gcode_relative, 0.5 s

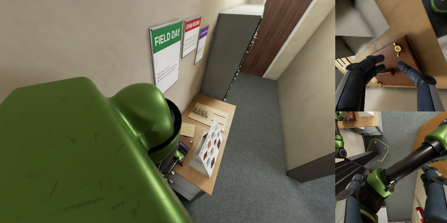R 236 -246 1627, 1 0 -100, 60 -80 1, 126, tips 0 -75 146, 12 74 147, -12 74 147. L 309 374 925, 43 16 -89, -90 12 -41, 26, tips 0 22 145, 12 -23 147, -12 -20 146. Base. Head 66 46. Camera 66 73 1827, 28 64 -72, 91 -41 0

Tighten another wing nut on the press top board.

T2 G91 G1 X-3.8 Y4.8 Z0.5 A0.2 B-2.9 C7.5 S27.2
T2 M100 (thumb) 0.0 1.1 0.7
T2 M100 (index) 0.0 1.0 -0.1
